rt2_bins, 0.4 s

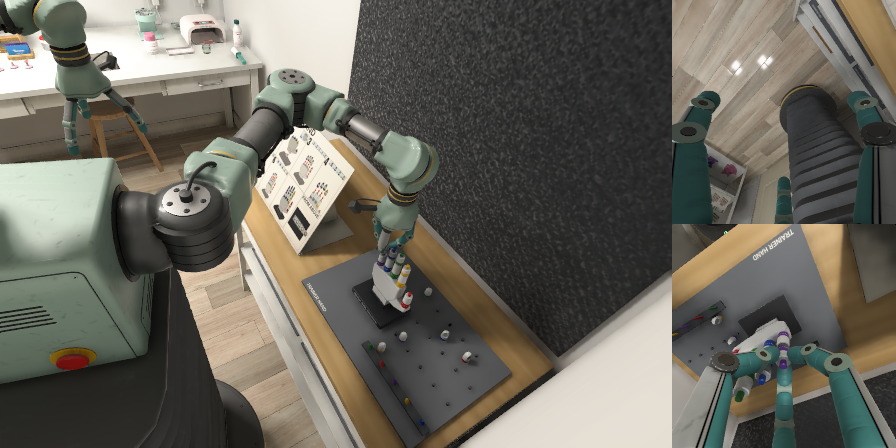R 155 -598 198, 0 0 -100, 73 -69 0, 10, tips 0 -14 144, 11 6 144, -11 7 145. L 482 -13 337, 0 0 -100, 0 -100 0, 142, tips 0 82 147, 71 -41 147, -71 -41 147. Base. Camera -326 -276 820, 65 -26 -71, -26 -96 11

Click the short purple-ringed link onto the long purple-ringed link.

0 128 126 122 128 128 128 197 128 128 128 128 128 128 128 128 128 128 128 128 128 128 128 0 128 128 128 128 128 128 128 128 128 128 128 128
